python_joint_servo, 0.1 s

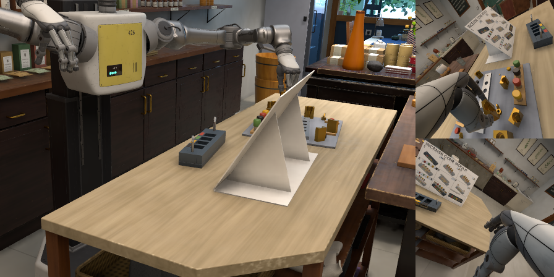R joints 92 130 -78 115 -72 66 -173, 397 -493 1139, 0 0 -100, 100 0 0, 104, tips 9 -10 133, 25 112 135, 6 113 135, -11 113 131. L joints 32 82 -23 118 86 -62 5, 589 392 961, -1 1 -100, -81 58 1, 17, tips 15 -27 134, 17 -73 135, 7 -47 70, -11 -45 62. Torso joints 648. Base. Camera 1367 -1226 1337, -54 78 -31, 81 58 4
right.servo_j([1.613, 2.268, -1.354, 2.005, -1.250, 1.143, -3.013])
right.gripper.move(0.104)
right.move_thumb(0.009, -0.010, 0.133)
right.move_index(0.025, 0.112, 0.135)
right.move_middle(0.006, 0.113, 0.135)
right.move_ring(-0.011, 0.113, 0.131)
left.servo_j([0.559, 1.435, -0.406, 2.051, 1.507, -1.079, 0.089])
left.gripper.move(0.017)
left.move_thumb(0.015, -0.027, 0.134)
left.move_index(0.017, -0.073, 0.135)
left.move_middle(0.007, -0.047, 0.070)
left.move_ring(-0.011, -0.045, 0.062)
torso.move(0.648)
base.move(0.000, 0.000, 0.000)

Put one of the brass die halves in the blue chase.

right.servo_j([1.613, 2.269, -1.356, 2.005, -1.249, 1.142, -3.014])
right.move_middle(0.007, 0.113, 0.135)
left.servo_j([0.642, 1.341, -0.497, 2.191, 1.258, -1.152, 0.456])
left.gripper.move(0.002)
left.move_thumb(0.016, -0.045, 0.129)
left.move_index(0.019, -0.055, 0.130)
left.move_middle(0.007, -0.048, 0.068)
left.move_ring(-0.011, -0.046, 0.060)
